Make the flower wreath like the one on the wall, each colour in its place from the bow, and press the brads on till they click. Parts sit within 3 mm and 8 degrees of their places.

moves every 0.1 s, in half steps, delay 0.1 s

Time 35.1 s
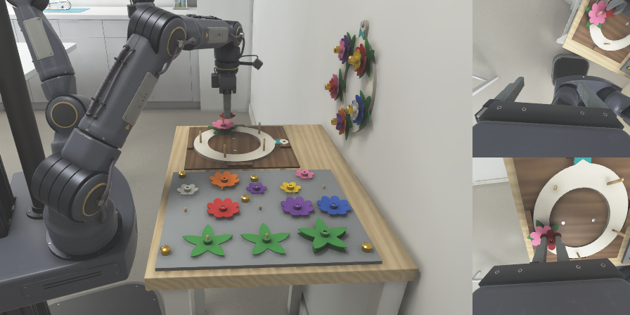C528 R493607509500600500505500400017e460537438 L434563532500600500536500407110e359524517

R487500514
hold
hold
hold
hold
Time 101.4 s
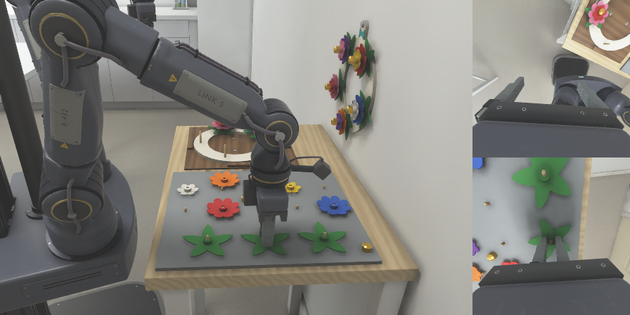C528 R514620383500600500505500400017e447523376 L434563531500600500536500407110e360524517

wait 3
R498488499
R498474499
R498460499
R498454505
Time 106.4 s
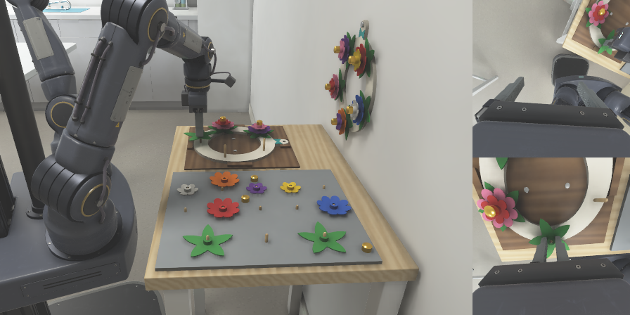C528 R475614488500600500506500400016e456526418 L434563532500600500536500407110e360524517

R499518497
R501508498500500500507
hold
hold
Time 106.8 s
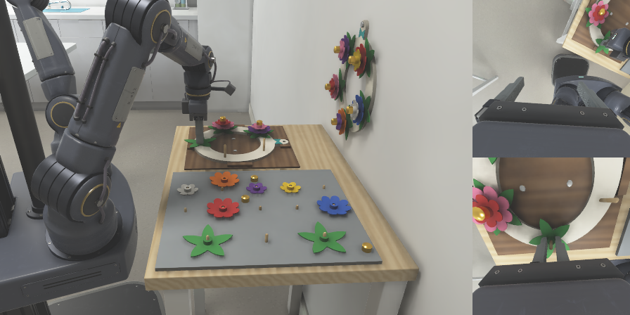C528 R475619488500600500506500400016e457526420 L434563532500600500536500407110e359524517

hold
hold
hold
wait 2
R498484499
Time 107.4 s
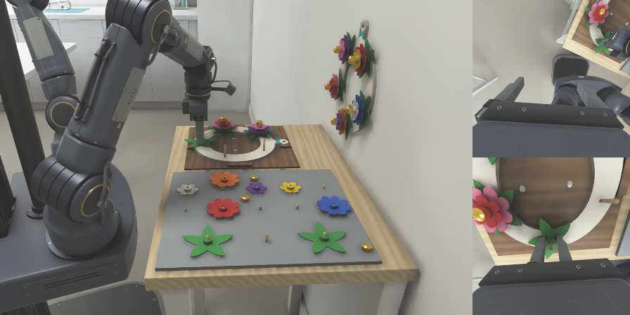C528 R475619488500600500505500400023e457526420 L434563532500600500536500407110e359524517

R498468499
R496452498
R500448491
R509460469501498498500
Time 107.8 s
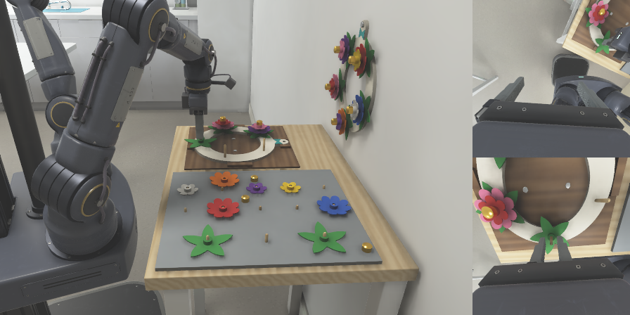C528 R475613488500600500505500400023e455525418 L434563532500600500536500407110e359524517

R519476443500496500500
R529488421500492500500
R534494408500492500500
R535500402500492500500
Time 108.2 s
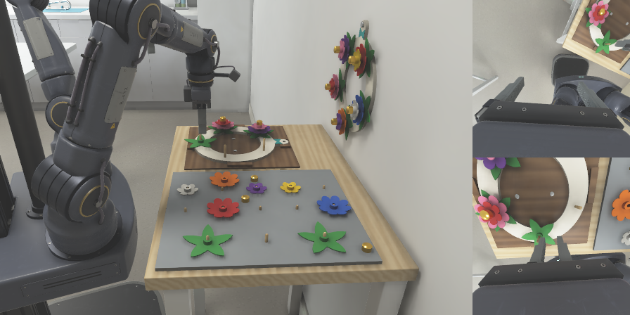C528 R478607478500600500509500400023e454523408 L434563532500600500536500407110e360524517

R534504399500492500500
R535506402500490500500
R535510402498490499500
R533512405498492499500
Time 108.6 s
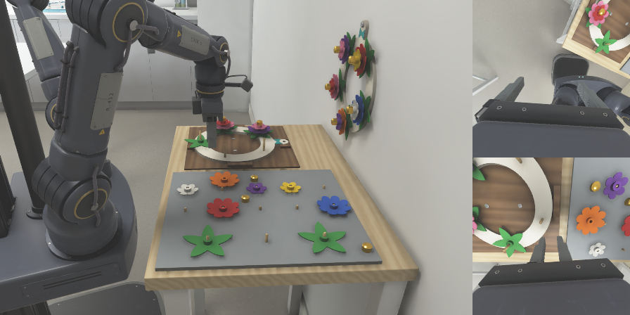C528 R486608458500600501515501401023e451521393 L434563532500600500536500407110e360524517

R530514413500492500500
R524514430500494500500
R518514449
R508514473498498499500
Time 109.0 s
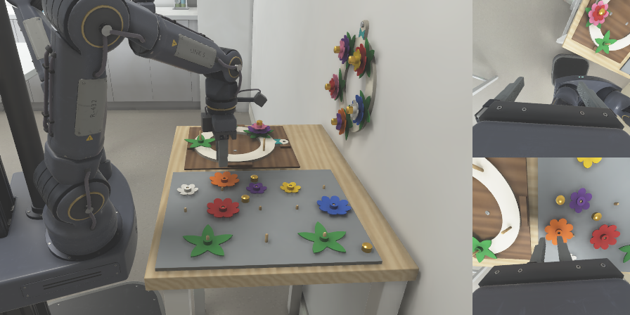C528 R492611440500600501521501402023e447521384 L434563531500600500536500407110e360524517

R502514490
R498510499
R498504499
hold
